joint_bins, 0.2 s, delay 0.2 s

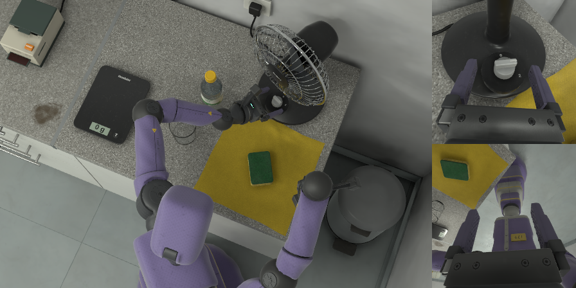R joints 132 0 -90 44 -62 115 -129, 379 4 1207, 0 0 -100, 0 -100 0, 68. L joints 77 81 -101 102 -12 -28 -75, 458 360 936, 91 10 -39, 11 -99 0, 68. Torso joints 357. Camera 103 -212 2708, 8 28 -96, 92 -38 -3

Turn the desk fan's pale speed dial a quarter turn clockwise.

128 128 128 128 128 128 128 255 132 150 132 154 145 124 109 255 128
